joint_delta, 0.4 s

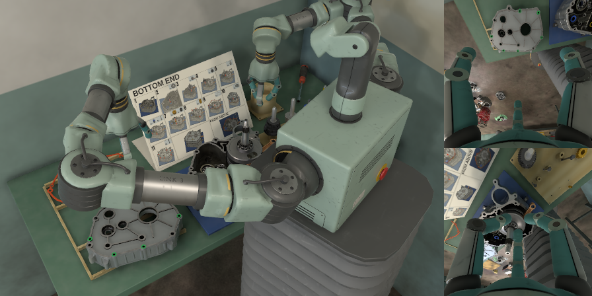R joints 95 55 -98 122 -121 102 39, 416 -258 280, 0 1 -100, -100 8 0, 27, tips 0 -21 146, 18 11 146, -19 11 146. L joints 110 50 -96 107 -114 117 -72, 465 259 402, 0 0 -100, 0 -100 0, 142, tips 0 82 147, 71 -41 147, -71 -41 147. Torso joints 466. Base. Camera -295 785 1295, 46 -54 -70, -76 -65 0

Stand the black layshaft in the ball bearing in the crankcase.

R442592463400477420361501t500500500i501500500m500500500 L500500500499500500500500 B500500500
